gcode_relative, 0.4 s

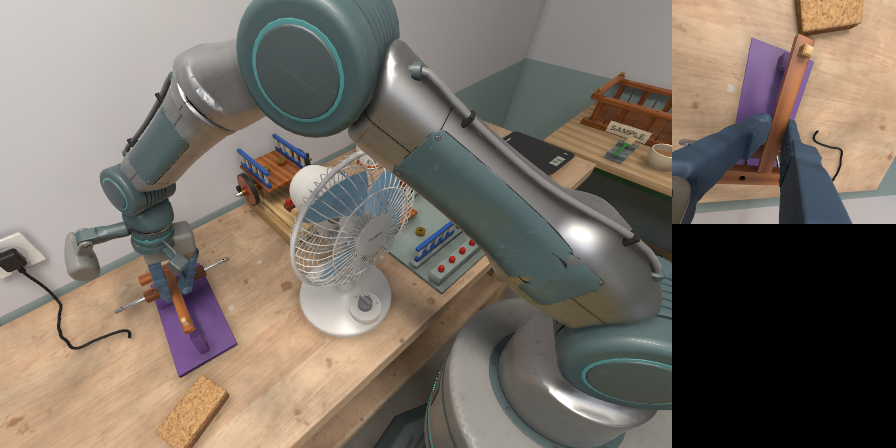R 640 274 120, 4 19 -98, 26 94 20, 17. Base. Camera 134 322 658, 49 -52 -70, -75 -66 -4

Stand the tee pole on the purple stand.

G91 G1 X0.8 Y0.0 Z-14.1 A0.2 B-0.1 C0.0 S14.2
